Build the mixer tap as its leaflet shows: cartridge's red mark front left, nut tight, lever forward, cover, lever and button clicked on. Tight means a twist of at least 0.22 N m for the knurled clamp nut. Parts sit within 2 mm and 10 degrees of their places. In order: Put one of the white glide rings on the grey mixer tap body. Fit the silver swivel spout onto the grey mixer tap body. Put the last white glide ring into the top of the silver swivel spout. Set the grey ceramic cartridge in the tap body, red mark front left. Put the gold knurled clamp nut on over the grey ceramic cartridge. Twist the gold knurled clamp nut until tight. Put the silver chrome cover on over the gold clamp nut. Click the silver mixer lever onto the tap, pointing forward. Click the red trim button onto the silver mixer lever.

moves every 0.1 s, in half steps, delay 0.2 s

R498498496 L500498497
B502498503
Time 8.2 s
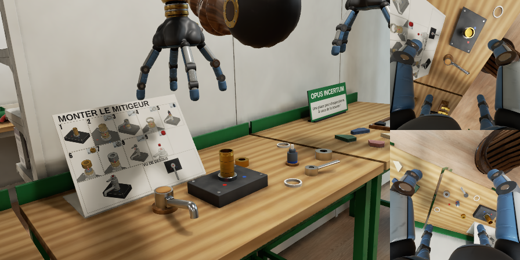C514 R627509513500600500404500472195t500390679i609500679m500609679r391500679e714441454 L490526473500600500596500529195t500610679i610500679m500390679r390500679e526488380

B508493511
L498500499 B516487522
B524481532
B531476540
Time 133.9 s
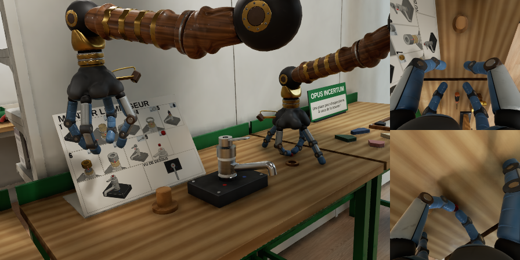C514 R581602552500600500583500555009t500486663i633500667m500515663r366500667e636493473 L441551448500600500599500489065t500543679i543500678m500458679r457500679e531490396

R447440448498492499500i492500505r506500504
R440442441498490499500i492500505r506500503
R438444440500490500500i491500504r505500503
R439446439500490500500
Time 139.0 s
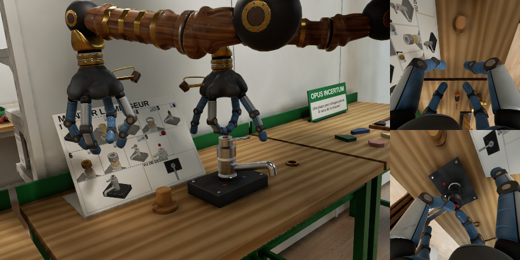C514 R518561489501600499559500580009t500487663i615500677m500515664r384500677e621491476 L441551447500600500599500489065t500543679i543500678m500458679r457500679e531490396

hold
hold
R503498500500500497500
R503500497502500494500
R503504497502500494500
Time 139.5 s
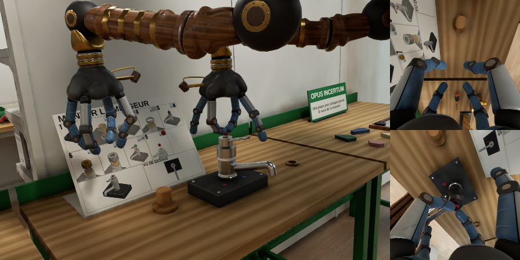C514 R517561488501600499559500580009t500487663i615500677m500515664r384500677e620490477 L440551447500600500599500489065t500543679i543500678m500458679r457500679e531490396

R503508497
R503508500
R503508500
R504510501
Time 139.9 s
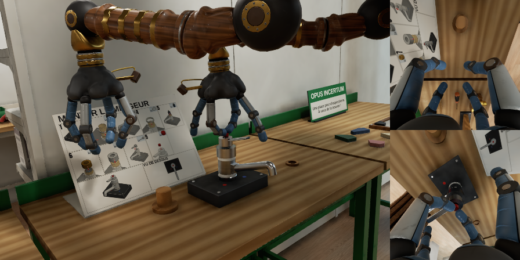C514 R517562488505600500559497580009t500487663i615500677m500515664r384500677e618490478 L440551447500600500599500489065t500543679i543500678m500458679r457500679e531490396

R506510500
R503496500
hold
hold
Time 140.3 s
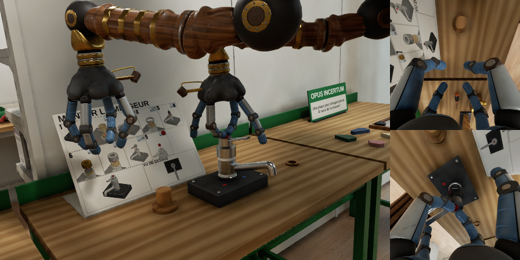C514 R517564488504600500559497580009t500486663i615500677m500515663r384500677e618490478 L441551447500600500599500489065t500543679i543500678m500458679r457500679e531490396

hold
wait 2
R506496500
hold
hold
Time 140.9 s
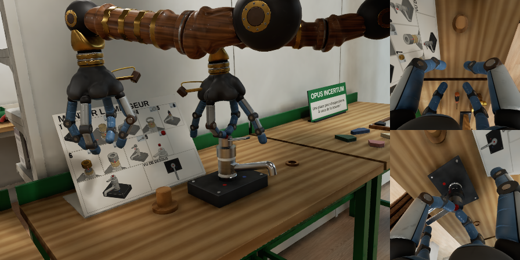C514 R517563488505600500559497580009t500486663i615500677m500514664r384500677e618490478 L440551447500600500599500489065t500543679i543500678m500458679r457500679e531490396

R504494501
hold
hold
R503496500
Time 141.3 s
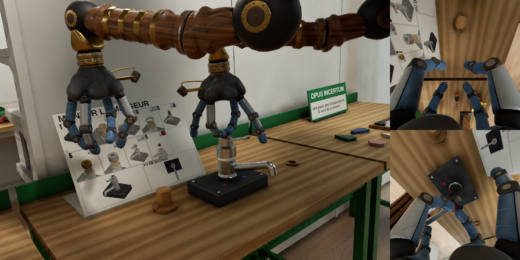C514 R517563488504600500559497580008t500486664i615500677m500514663r384500677e618490478 L440551447500600500599500489065t500543679i543500678m500458679r457500679e531490396

hold
Rt500504497m499496497
Rt500501499m500498499
R503498500t500499500m500501500
Rt500498500m500502500
Rt500497500m500503500
Rt500494500i511500494m500506500r489500494
R504494501t500491500i520500489m500510500r483500491
R509480505i520500488r480500488
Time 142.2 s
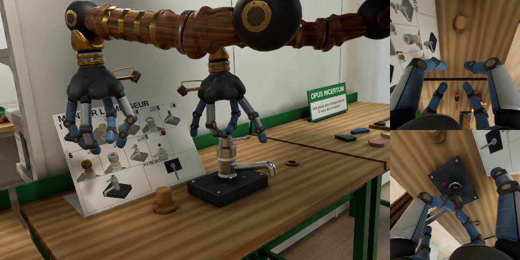C514 R517563488504600500559497580012t500484664i615500677m500515663r384500677e618490478 L441551447500600500599500489065t500543679i543500678m500458679r457500679e531490396

R517466511i515500490r484500489
R538462529i512500491m500502500r486500489
R560464547500500503500t500500499i510500493r490500492
R573470559499500504500i506500495
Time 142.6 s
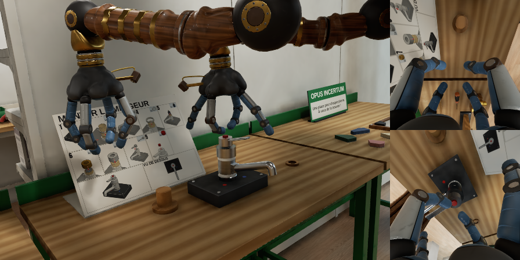C514 R519559489504600500559497580029t500476664i635500666m500524663r365500666e620490477 L440551447500600500599500489065t500543679i543500678m500458679r457500679e531490396

R578478563i503500497r497500497
R575486560500500503500r498500499
R566490555
R549494541i501500499
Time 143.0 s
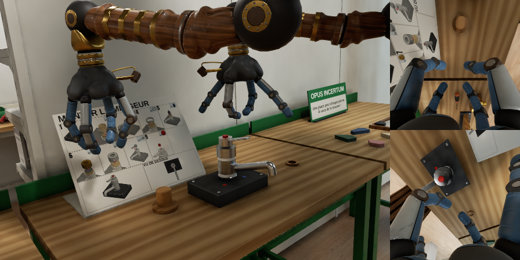C514 R535552503501600499559500580030t500476663i644500659m500525663r355500658e633493467 L441551447500600500599500489065t500543679i543500678m500458679r457500679e531490396

R532498524
R517500511
R506500502500500500500
hold
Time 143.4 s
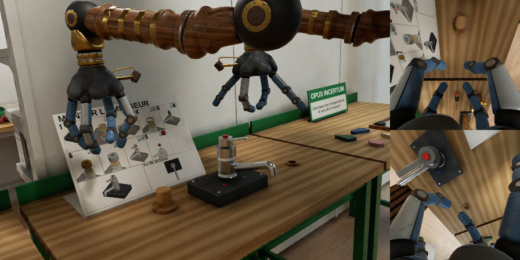C514 R543551511500600499559501580030t500476663i645500657m500525663r354500657e636493465 L441551447500600500599500489065t500543679i543500678m500458679r457500679e531490396

hold
hold
hold
hold
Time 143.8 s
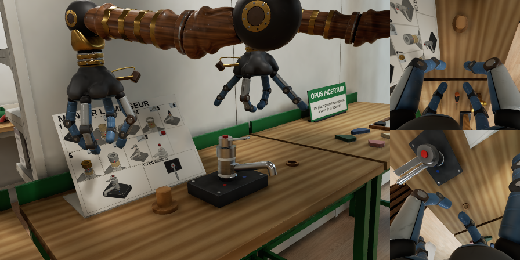C514 R544551511500600499559501580030t500476663i646500657m500525663r354500658e637493464 L441551447500600500599500489065t500543679i543500678m500458679r457500679e531490396

hold
hold
R503498500
hold
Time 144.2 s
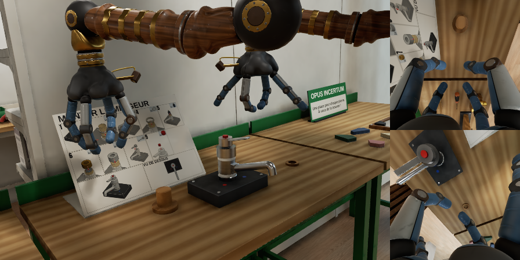C514 R544551511500600499559501580030t500476663i646500657m500525663r354500658e637493464 L441551447500600500599500489065t500543679i543500678m500458679r457500679e531490396

hold
hold
hold
hold
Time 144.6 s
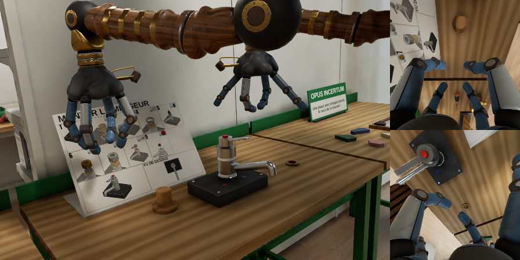C514 R544551511500600499559501580030t500476663i646500657m500525663r354500658e637493464 L441551447500600500599500489065t500543679i543500678m500458679r457500679e531490396

done
